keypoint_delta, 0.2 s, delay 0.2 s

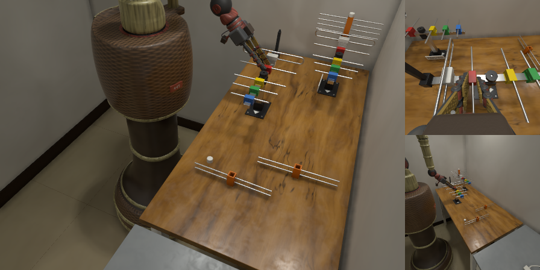R 242 669 1136, 62 73 -29, -42 0 -91, 19. Base. Camera 851, 0 68 73, 100 0 0

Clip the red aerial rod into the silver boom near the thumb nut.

R501497500495500491504500509 B500500500
